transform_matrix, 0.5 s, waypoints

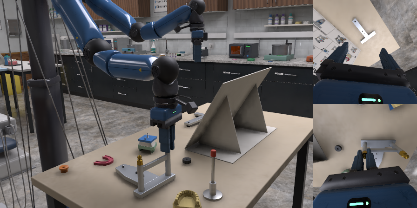R 497 -595 107, 0 0 -100, -49 -87 0, 14. L 624 -39 301, 0 0 -100, 0 100 0, 94. Base. Camera 522 -1372 439, -7 97 -25, 100 6 -4
right matrix: 0.869 -0.494 -0.001 0.497 -0.494 -0.869 -0.001 -0.595 0.000 0.001 -1.000 0.107; gripper: 0.014
left matrix: -1.000 0.000 0.000 0.624 0.000 1.000 0.000 -0.039 0.000 0.000 -1.000 0.301; gripper: 0.094
base: 0.000 0.000 0.000

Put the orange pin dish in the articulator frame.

right matrix: 0.870 -0.493 -0.001 0.497 -0.493 -0.870 -0.001 -0.595 0.000 0.001 -1.000 0.115; gripper: 0.029
